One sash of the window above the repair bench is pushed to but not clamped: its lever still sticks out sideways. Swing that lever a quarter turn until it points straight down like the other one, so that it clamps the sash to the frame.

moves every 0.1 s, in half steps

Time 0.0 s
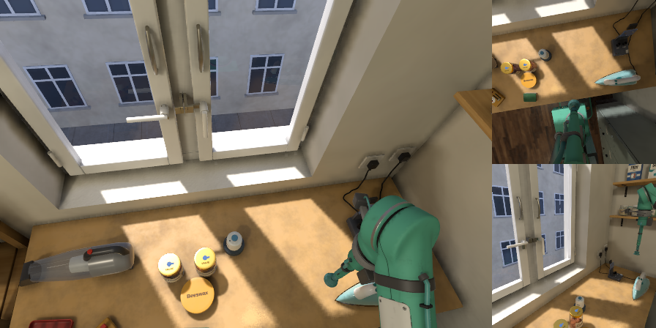C554 R564673293500600500598500519040e569647212

hold
R500494500
R500484500e500484500
R500470500e499468498
R502456499e500460500
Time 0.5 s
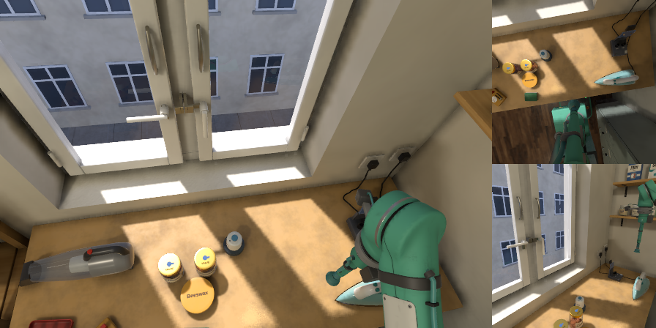C554 R564669293500600500598500519040e569644212

R502446499e499460507
R503448501e499460507
R501458502e499460503
R500462500e500460500
R500462500e499460498
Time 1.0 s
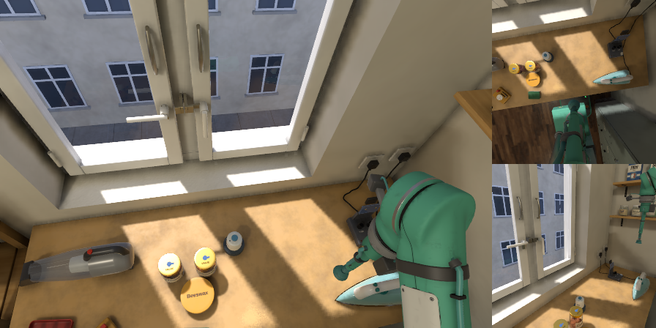C554 R564655293500600500598500519040e569633213

R500460500e500460500
R500458500e500460500
R500458500e500460500
R502460499e500460500
R502466499e500460496
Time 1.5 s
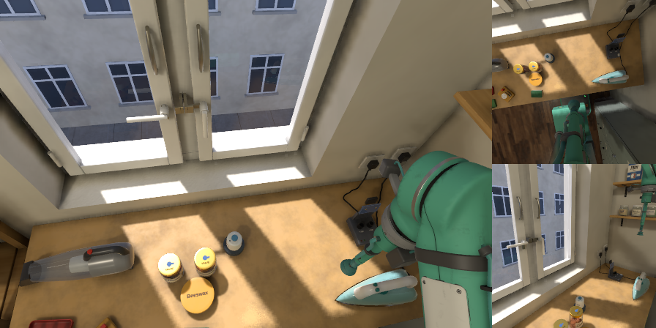C554 R564644293500600500598500519040e569621213

R501478502e500466491
R501492502
hold
hold
hold
hold
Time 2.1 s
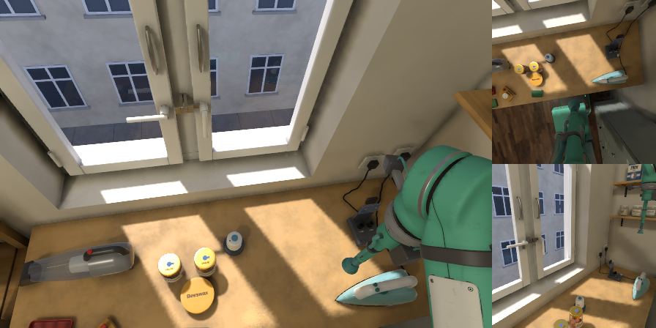C554 R564643293500600500598500519040e569617212

R481500511507500501500
R457502525514500502500
R433504537520500504500
R418506546525500506500
R412506552530500508500
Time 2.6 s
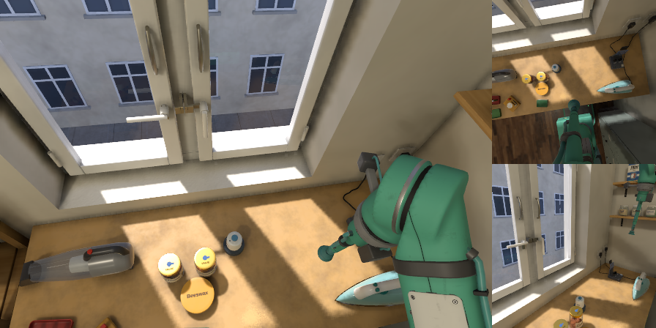C554 R551644301498599514598499519040e569617209

R410506552530500508500
R408506553530500508500
R407506556531500509500
R408504553531500509500
R411506554530498508500
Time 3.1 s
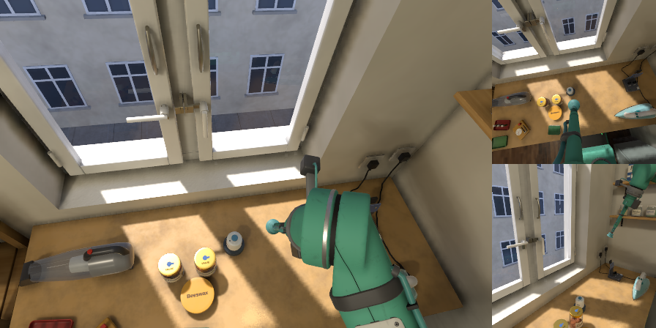C554 R525646315493591541598500518040e571617207

R412506556530498508500
R412506556530500508500
R412506556530500508500
R412506558530498508500
R411506559530498508500
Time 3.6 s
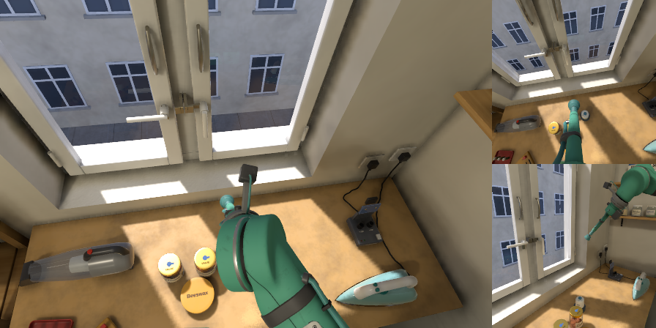C554 R499648331488576564598500518040e568617212

R412506558530500508500
R412506558532500507500
R412506558532498507500
R412506558530498508500
R415506559530498508500
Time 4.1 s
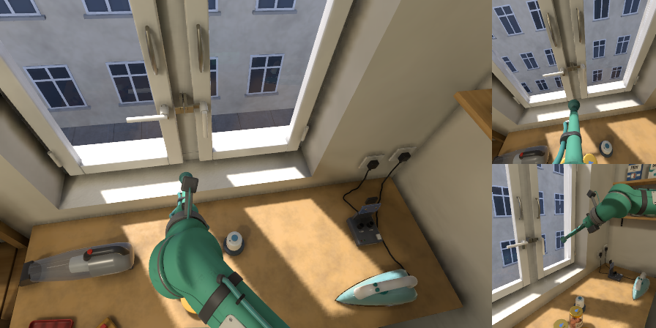C554 R474650347485554583598500518040e558619221

R416506561530498508500
R417504562530500508500
R415504563532500507500
R418504564532498507500
R420504565532498507500
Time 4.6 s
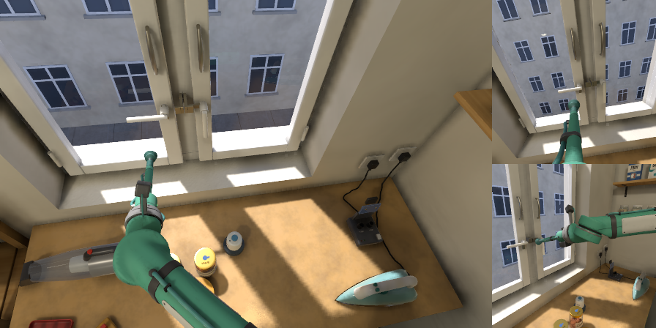C554 R450652364482529594598500519040e540626234

R424504568531500509500
R430502571530498508500
R443500570529498506500
R463498558522500505500
R482498540515500504500
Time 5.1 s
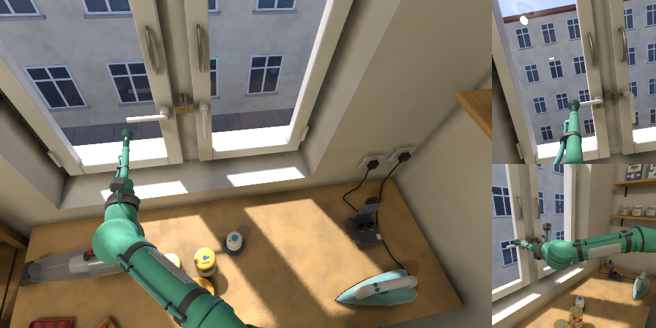C554 R432654383481504598598500519040e522640248

R496494520
hold
R504494498503498501500
hold
hold
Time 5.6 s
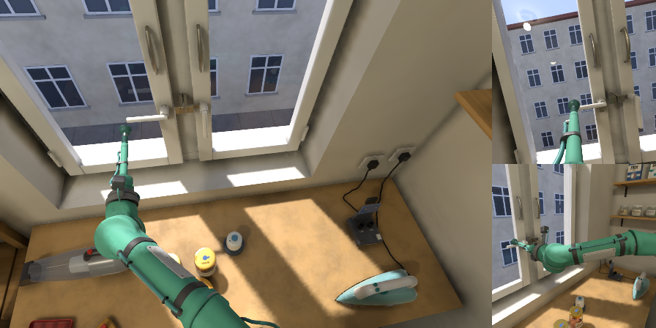C554 R431654385480500598598501520040e520642250

hold
hold
R504496500
R506494499
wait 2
R504496498
R504496498
R503498505
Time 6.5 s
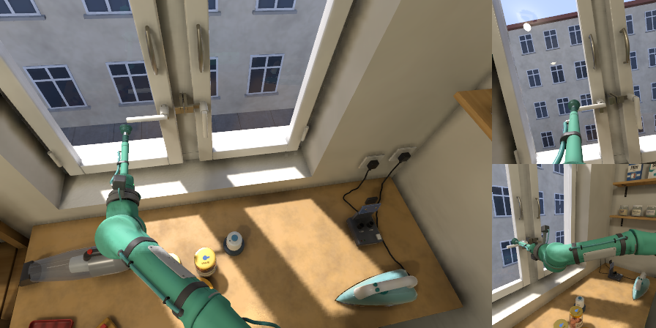C554 R431653385480500598598501520040e521641250

R500504529
R499506554500502500500
R496508571
R494508576
R495504571
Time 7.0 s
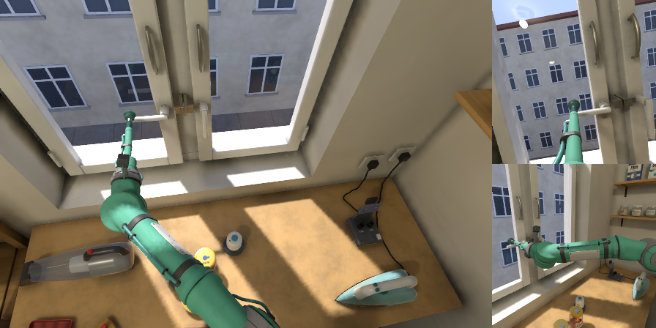C554 R430656400482500598598501518040e515650260

R494500561
R495502549
R496508538
R500518522
R501528511
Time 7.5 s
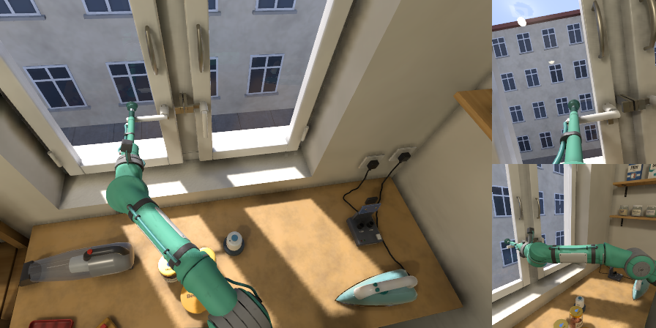C554 R428660414481500598598501519040e511662270

R501534502
R504536500
R510558502e504500500
R519572507e507500501
R529568508e512500503
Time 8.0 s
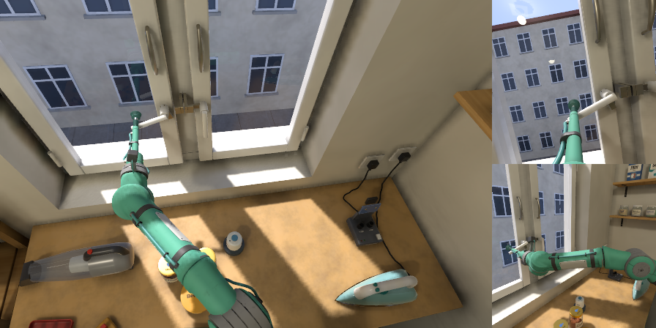C554 R429671414481500598598501519040e511662270

R538562510e515496504
R548556512
R556550515
R563538516
R562526514
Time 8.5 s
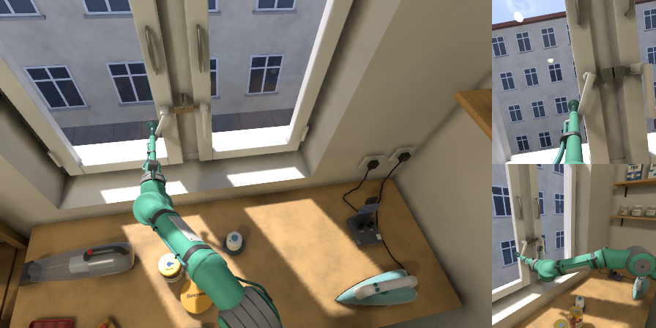C554 R440683416482500598598500518040e516661271

R560516513
R554508510
R545502510
R535498508
R527496505
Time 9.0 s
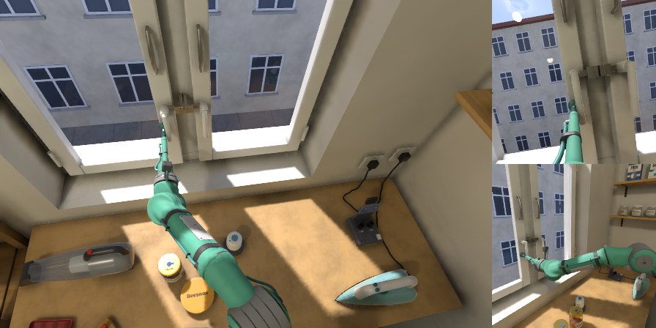C554 R447685417482500598598500518040e520658271

hold
hold
R511496504
R496496497
R487496486
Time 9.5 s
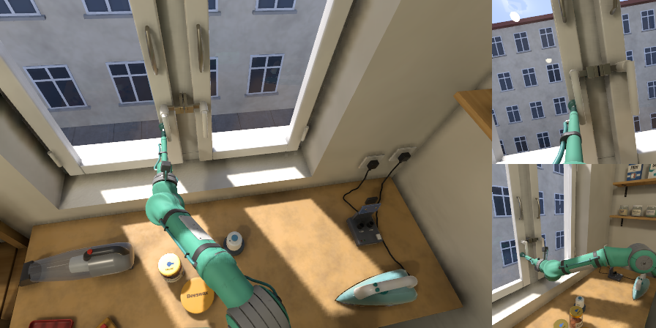C554 R447685417483500599599501517040e519659271

R482496476
R488496461
R498496445
R506494426
R512496414
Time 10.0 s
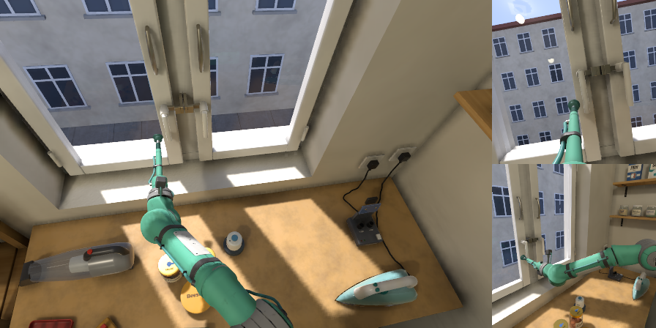C554 R444685405481500598598500519040e521653263

R518496409
R519498406
R516498410
R515498420
R512496438
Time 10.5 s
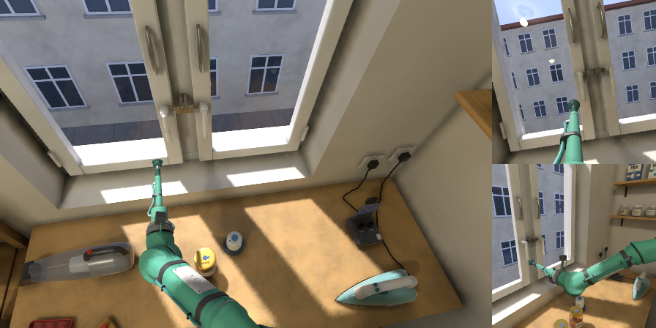C554 R448685379481500598598501519040e527642248

R509498458
R504498480
R502498495
hold
hold
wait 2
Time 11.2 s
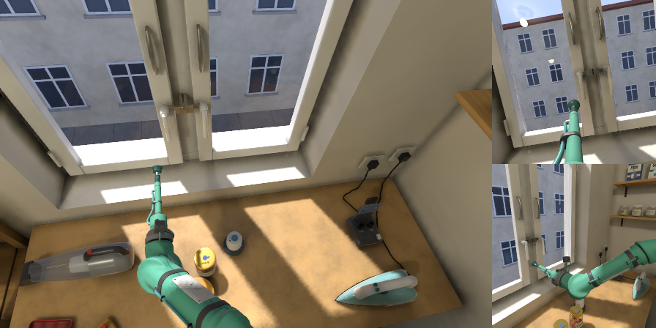C554 R449685375481500598598501519040e529640245

Re493494503
R502498499
hold
R502498499
hold
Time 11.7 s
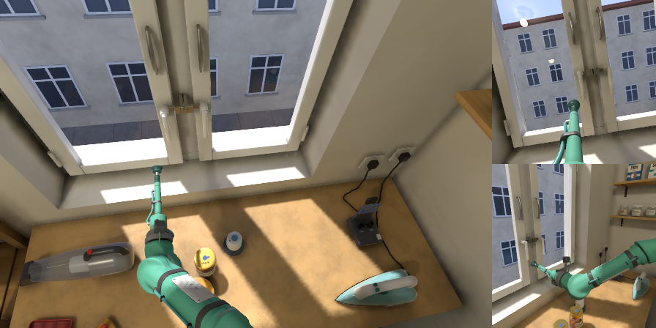C554 R448685375481500598598501519040e528640245

hold
hold
hold
hold
hold
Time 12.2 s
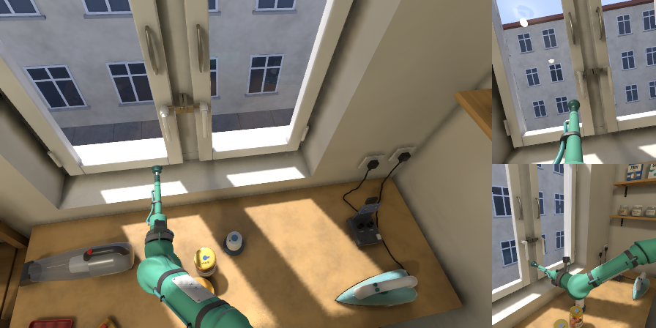C554 R448685375481500598598501519040e528640245

done
